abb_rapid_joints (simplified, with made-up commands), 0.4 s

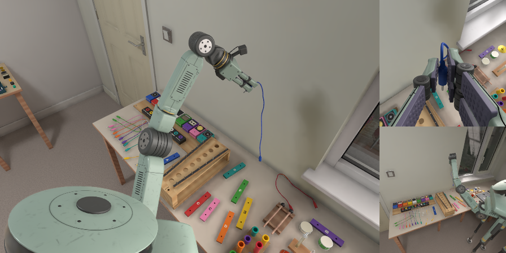R joints 1 122 45 40 79 98 18, 721 -358 602, 13 -74 -67, -99 -17 0, 11. Torso joints 573. Base. Camera -33 -193 1108, 71 5 -70, 7 -100 -1
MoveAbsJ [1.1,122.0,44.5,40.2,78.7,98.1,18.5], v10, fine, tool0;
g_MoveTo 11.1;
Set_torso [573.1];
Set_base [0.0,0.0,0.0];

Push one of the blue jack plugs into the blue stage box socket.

MoveAbsJ [-7.7,121.1,41.4,38.0,75.7,102.9,25.7], v300, fine, tool0;
g_MoveTo 7.5;
